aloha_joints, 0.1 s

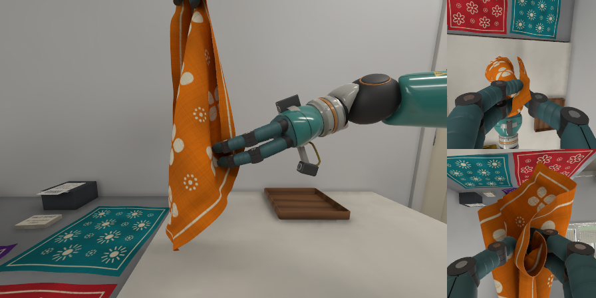R joints 66 59 -52 105 -50 41 33, 453 -2 1044, -1 94 -34, -100 -1 0, 10, tips 0 -14 145, 12 13 146, -12 13 146. L joints 155 42 -111 80 -48 90 56, 449 51 1265, 22 14 -97, 98 -1 22, 0, tips 0 4 143, 12 -6 145, -12 -6 145. Torso joints 473. Base. Head 0 8. Camera 200 0 1084, 99 0 -14, 0 -100 0
[2.711, 0.735, -1.932, 1.392, -0.840, 1.571, 0.979, 0.00, 0.000, 0.004, 0.143, 0.012, -0.006, 0.145, -0.012, -0.006, 0.145, 1.152, 1.030, -0.903, 1.840, -0.866, 0.720, 0.577, 0.08, 0.000, -0.014, 0.145, 0.012, 0.013, 0.146, -0.012, 0.013, 0.146, 0.473, 0.000, 0.000, 0.000, 0.001, 0.139]

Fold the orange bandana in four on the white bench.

[2.710, 0.735, -1.932, 1.392, -0.840, 1.571, 0.979, 0.00, 0.000, -0.006, 0.138, 0.012, 0.003, 0.141, -0.012, 0.002, 0.141, 1.132, 1.018, -0.909, 1.832, -0.874, 0.715, 0.555, 0.09, 0.000, -0.014, 0.145, 0.012, 0.013, 0.146, -0.012, 0.013, 0.146, 0.473, 0.000, 0.000, 0.000, 0.001, 0.138]
